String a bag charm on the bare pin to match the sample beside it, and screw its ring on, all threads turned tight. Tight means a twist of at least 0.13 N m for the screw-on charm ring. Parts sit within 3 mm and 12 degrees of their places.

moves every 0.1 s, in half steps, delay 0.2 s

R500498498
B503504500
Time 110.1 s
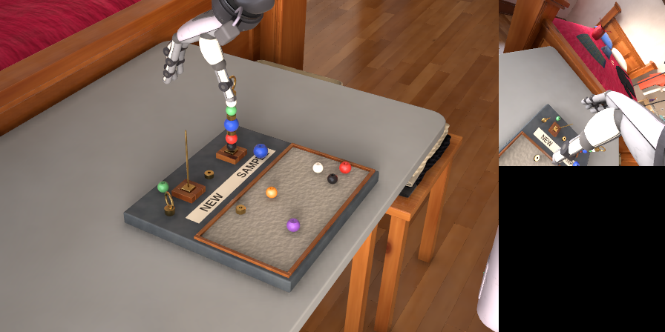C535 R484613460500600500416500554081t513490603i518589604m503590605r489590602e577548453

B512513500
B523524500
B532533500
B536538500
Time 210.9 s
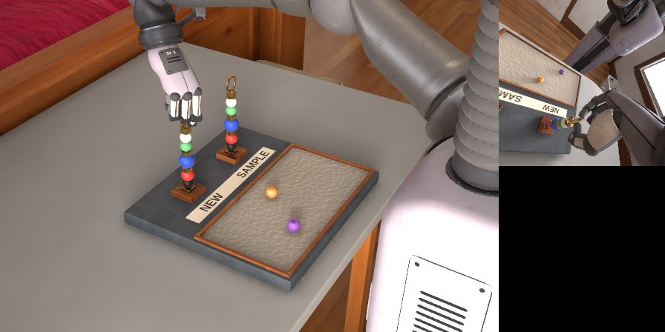C535 R476639483496599514530514406005t514527591i515551592m506536562r492534555e536584469

R498496500500586502500i499500499
R500498498500548500500t501501499
R500498498
R500498498500504500500
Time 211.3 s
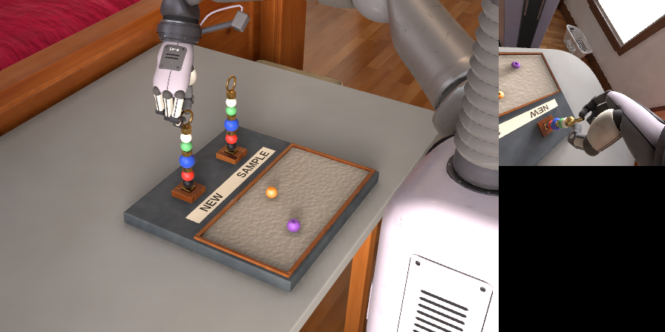C535 R476639483505599513466514407005t514526591i515552592m506536562r492534555e547582474

hold
hold
R502494496500470500500
R502490496500438500500
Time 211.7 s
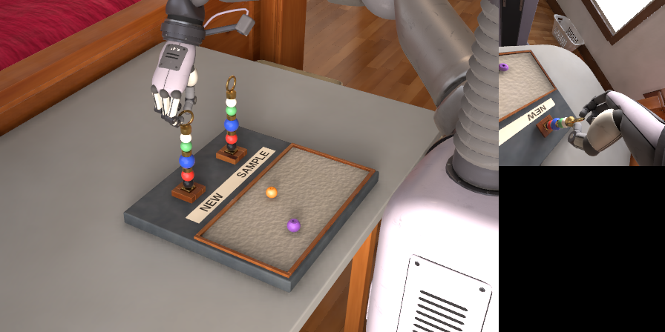C535 R476639483506599513461514409005t514527591i515552592m506536562r492534555e548582474

R502486494500400500500t501501499
R502484494500378500500t500501500
R502484494500364500500t499500500i500500501
R504486494500360500500i500500501
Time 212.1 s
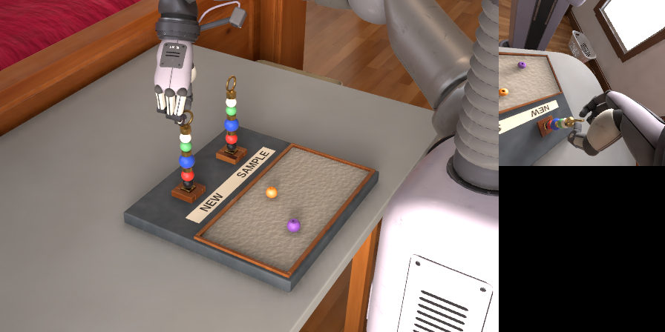C535 R476638483500599514501514401004t515527590i515552591m506536562r492534555e538584471

R504490496500358500500t500499500i500501500
R504494496500358500500i500500499
R504496498502358500500e492464479
R504496498502358500500e505448482
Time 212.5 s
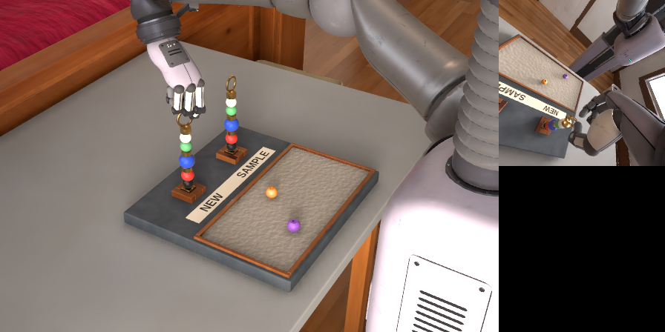C535 R477636483489599509575514436005t514527590i515552592m506536562r492534555e529585465

R504496500500358500500
R504498500500358498500
R502498502500358500500
R502498502500358500500
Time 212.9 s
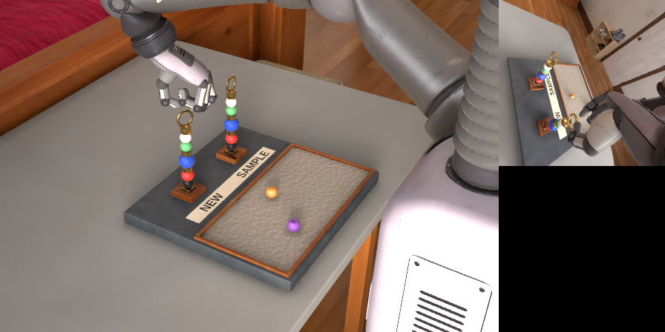C535 R477636483486599498598514516005t515527590i515552591m506536562r492534555e533576463

R500504502500358500500
R500510500500362500500
R500516500500378500500
R500516498500404500500
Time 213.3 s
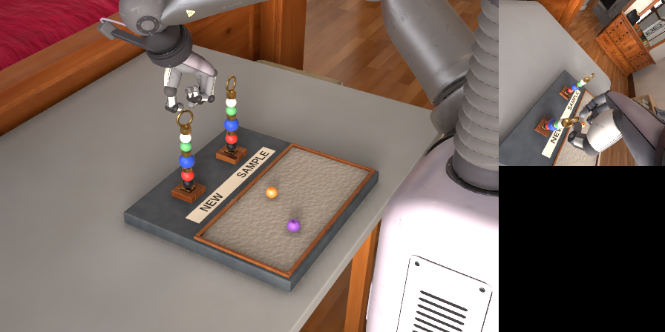C535 R477636483493599488551514585005t515527590i515552591m506536562r492534555e544572468

R500512498502466500500
R500504496500532500500
R500500496500590500500
R498500494500622500500
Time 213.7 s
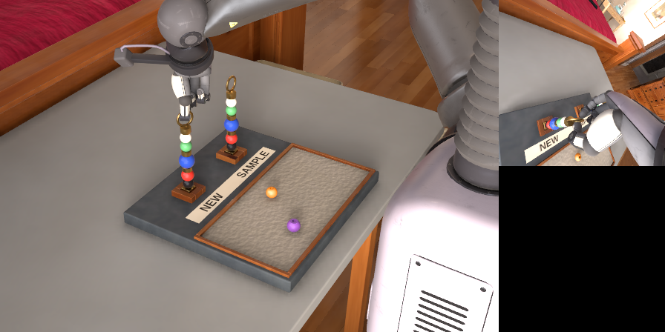C535 R478639483499599486507514599005t515527590i515552591m506536562r492534555e549573470

R500500494500636500500
R501500492500640498500
R500498494500642498500
R498498494500642498500i500500501
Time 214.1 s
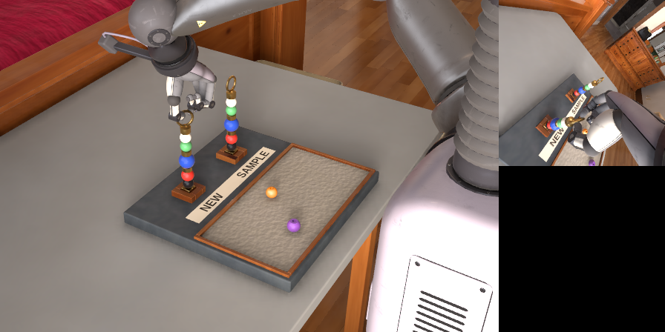C535 R477639483489599491578515561005t514526590i515552591m506536562r492534555e537575465

R496498494500642500500t501501501
R496500494500640500500
R496500496502640500500
R496500498500642500500
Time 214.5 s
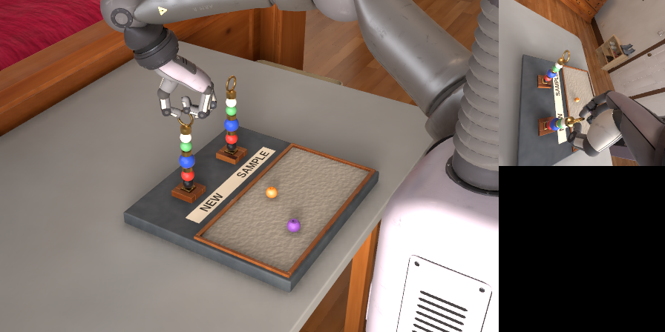C535 R477639482486599501599514490005t514527591i515552592m506536562r492534555e529581463

R496498500500642500500
R498498500500642500500
R498498500500642498500t501501499e563498539
R498498500500638500500i500500499e583498544
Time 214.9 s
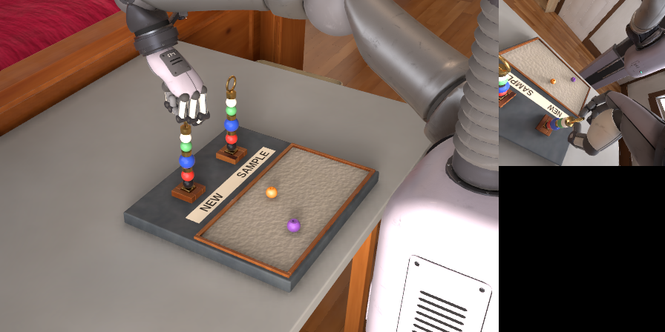C535 R476639483491599512556514419005t514527591i515552592m506536562r492534555e532584467

R498498500498624500500
R500498500498600500500
R500498498498564500500
hold
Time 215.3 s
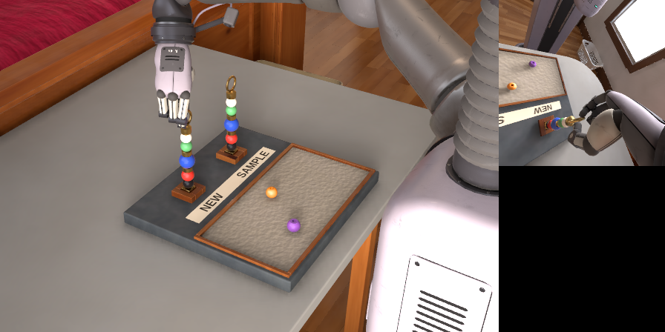C535 R476640483503599514480514403005t515527590i515552591m506536562r492534555e545583473

Ri499499500
hold
hold
R500494496502470500500
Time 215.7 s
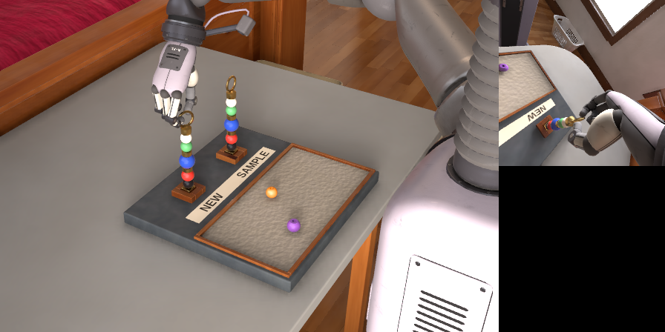C535 R476639483506599512461513409004t515527590i515552591m506536562r492534555e548583474

R502490496502438500500
R502486494502400500500i500499500
R502484494500378500500t499500500
R502484494500364500500
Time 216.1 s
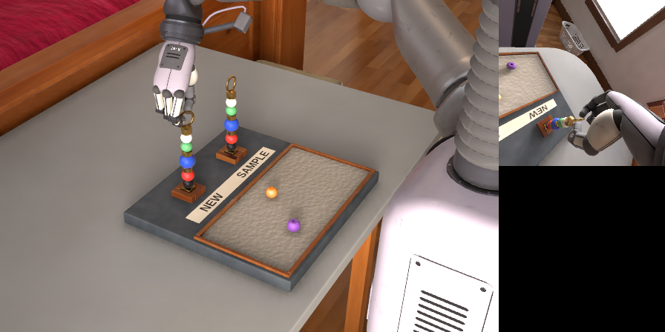C535 R476639483502599514483514403004t515527590i515552592m506536562r492534555e542584472

R502486496500360500500
R504490496500358500500
R504494496500358500500
R504496498500358500500e492466479
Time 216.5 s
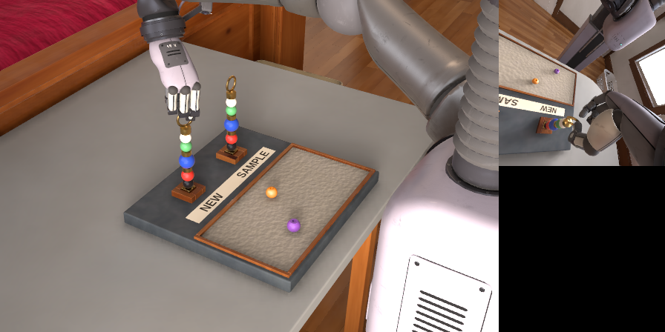C535 R476636483491599511559514421004t514527590i515551592m506536562r492534555e531585466

R504496498502358500500e505446480
R504496500502358498500
R504498500500358498500
R502498502500358500500
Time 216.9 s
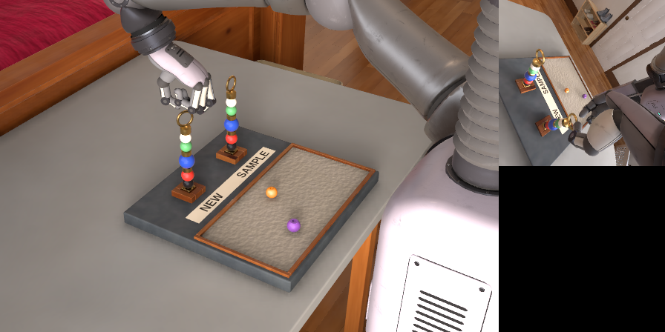C535 R477636483485599501599515495004t514527590i515551592m506536562r492534555e531578463

R502500502500358500500
R500504500500358500500
R500510500500362500500
R500514500500378500500
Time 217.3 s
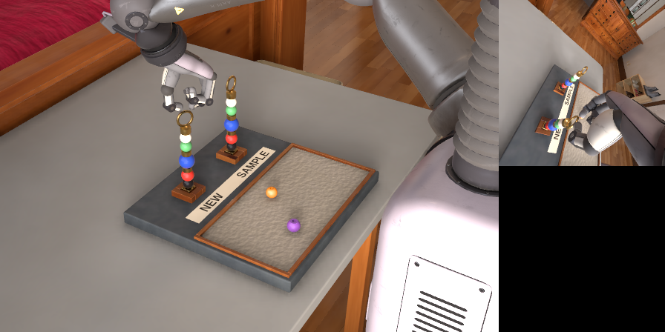C535 R477636483490599490568514572004t514527590i515551592m506536562r492534555e541573466

R500516500500404500500
R500512498500464500500
R500506496500526500500
R500500494500586500500
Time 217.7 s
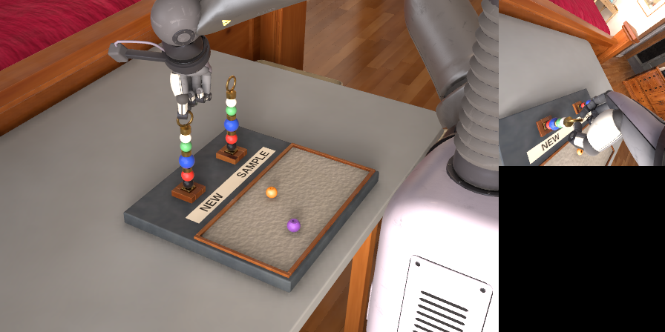C535 R478639483499599486505514599004t514527590i515551592m506536562r492534555e551573470

R500498494500620500500
R500498494500636498500
R500500494500642498500t501500500
R498500494500642498500i500501500
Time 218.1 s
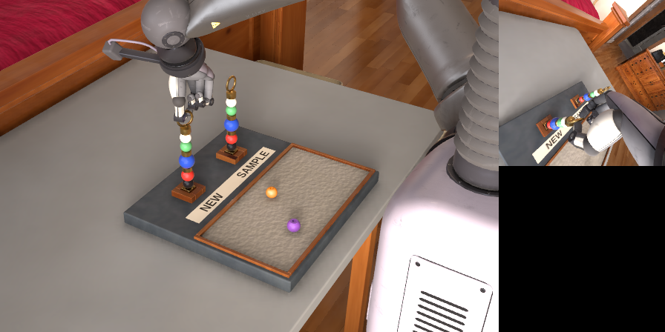C535 R478639483492599488552515584004t514527590i515552592m506536562r492534555e540574467

R498498494500642500500
R498498494500642500500
R498498494500640500500t502500500
R496498496500634498500
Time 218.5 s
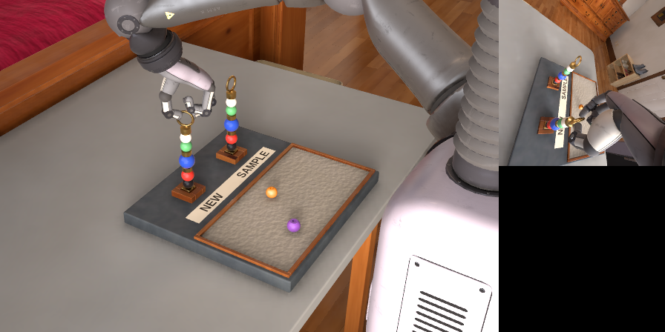C535 R477639483486599497598515514005t514527590i515552592m506536562r492534555e530579464

R496498496500626498500
R496498498500616498500
R498498498500608500500t503501500
R498498498502598500500i499499500
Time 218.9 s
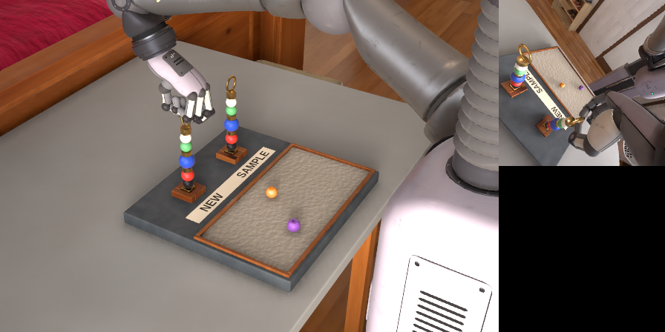C535 R476639483489599508578514438005t513526590i515552592m506536562r492534555e529584465

R498498498500590500500
R498498498500582500500t504502500
R498498500500574500500e546500525
R500498500500564500500t505502500
